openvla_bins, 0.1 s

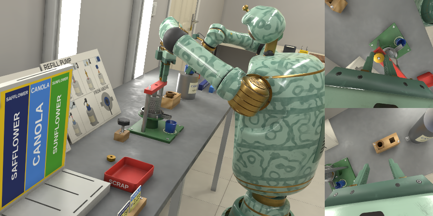R 136 -176 1921, -50 73 47, 50 -21 84, 56. L 3 -128 1733, -15 94 32, 30 35 -89, 27. Base. Camera 639, 15 -94 -32

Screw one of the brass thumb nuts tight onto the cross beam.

128 128 128 128 128 128 130 128 128 128 127 133 130 41 128 128 128
